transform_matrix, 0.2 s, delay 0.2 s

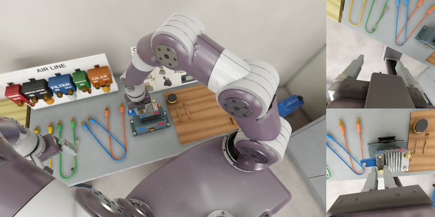R 430 -14 212, 0 -1 -100, -17 -99 1, 20. L 352 317 321, 0 0 -100, 0 -100 0, 94. Base. Camera 63 97 906, 41 -25 -88, -52 -85 0
right matrix: 0.986 -0.167 -0.002 0.430 -0.167 -0.986 -0.006 -0.014 0.000 0.006 -1.000 0.212; gripper: 0.020
left matrix: 1.000 0.000 -0.002 0.352 0.000 -1.000 -0.002 0.317 -0.002 0.002 -1.000 0.321; gripper: 0.094
base: 0.000 0.000 0.000

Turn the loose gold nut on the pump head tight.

right matrix: 0.983 -0.182 -0.002 0.429 -0.182 -0.983 -0.007 -0.014 -0.001 0.007 -1.000 0.212; gripper: 0.000
left matrix: 1.000 0.000 -0.001 0.352 0.000 -1.000 -0.001 0.317 -0.001 0.001 -1.000 0.321
